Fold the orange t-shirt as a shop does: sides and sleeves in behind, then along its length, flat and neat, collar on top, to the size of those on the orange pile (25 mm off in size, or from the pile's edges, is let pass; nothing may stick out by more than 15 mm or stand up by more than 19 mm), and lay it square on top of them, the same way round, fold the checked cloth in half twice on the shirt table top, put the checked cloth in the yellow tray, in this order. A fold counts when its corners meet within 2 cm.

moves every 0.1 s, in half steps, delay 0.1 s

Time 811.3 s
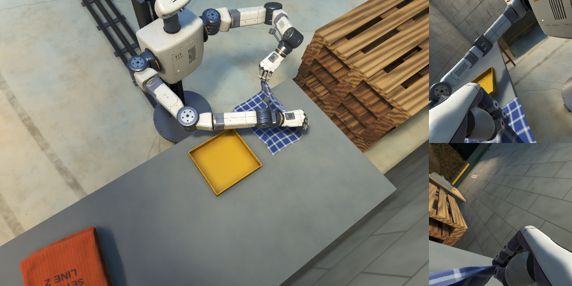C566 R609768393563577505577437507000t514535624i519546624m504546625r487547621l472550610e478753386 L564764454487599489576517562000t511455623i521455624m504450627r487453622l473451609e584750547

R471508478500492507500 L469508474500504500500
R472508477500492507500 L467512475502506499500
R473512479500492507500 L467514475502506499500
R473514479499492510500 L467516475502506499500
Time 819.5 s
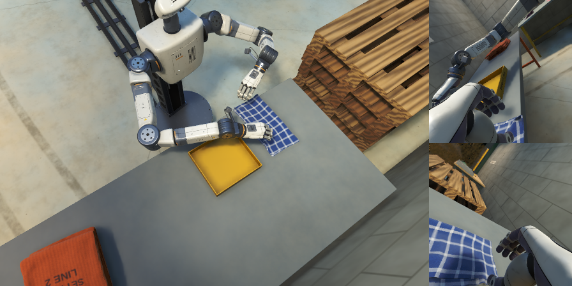C566 R562779383545589504588454512040t515519624i521575626m504574626r487575622l472577609e439755365 L545781441481594471555535576040t515481625i521426625m504426625r487425622l472423609e576784541

R461500556501522490500 L535500524488470507500
R460502558501522490500 L534504522488470507500
R459502561501524490500e486550508 L534506522487470505500
R460502563499524491500 L536506521487470505500
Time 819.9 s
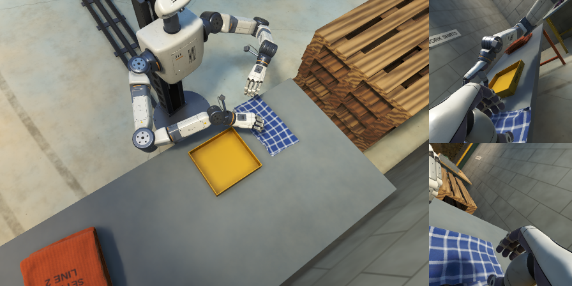C566 R554778395552586497586448498040t515519624i521575626m504574626r487575622l472577609e433761365 L552781446484590459536544582040t515481625i521426625m504426625r487425622l472423609e572782557

R460506566499524491500 L533508520487470505500
R462512569499524491500 L531510517487470505500
R462518573499524491500 L530512515486470504500
R463520575498524492500e541556529 L528512512486470504500
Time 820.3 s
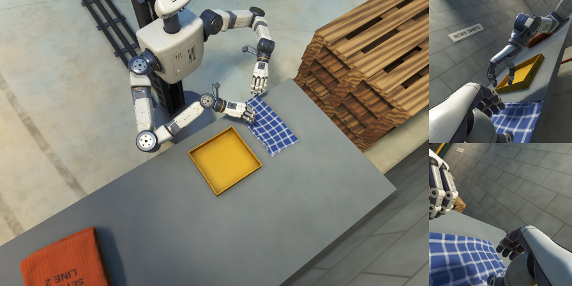C566 R546779408556582488580442484040t515519624i521575626m504574626r487575622l472577609e433772368 L559782449491585448516553583040t515481625i521426625m504426625r487425622l472423609e566777571

R466524576496524493500e553552534 L524516509485472502500
R468528572496522493500 L522516506487476501500
R475526564497520495500 L519514505488480500500
R479522552498516497500 L515512503491484501500
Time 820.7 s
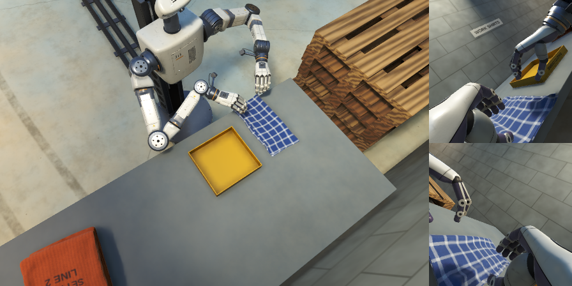C566 R539784422559578478573437473040t515519624i521575626m504574626r487575622l472577609e442784375 L564785450500579439501561579040t515481625i521426625m504426625r487425622l472423609e559778578

R486518539499512498500 L511510503494488501500
R490514527499508498500 L505506501496490500500
R495508515 L503504501
hold
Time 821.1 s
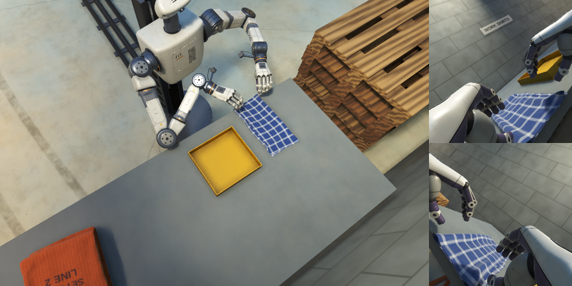C566 R536787429558576473569436467040t515519624i521575626m504574626r487575622l472577609e448792382 L566787451505576435494565576040t515481625i521426625m504426625r487425622l472423609e554786579

hold
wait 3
R500502500e499492498 Le501490502
Re495488499 Le499484503
Re491486501 L500502500e495482503
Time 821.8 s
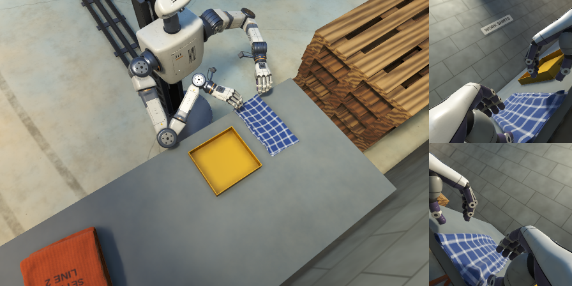C566 R535787430558577473569436467040t515519624i521575626m504574626r487575622l472577609e449792382 L566787451505576435494565576040t515481625i521426625m504426625r487425622l472423609e553786579

Re488484503 Le492482502
Re486480504 Le490476503
Re482478506 Le490472503
Re481476504 Le490468503
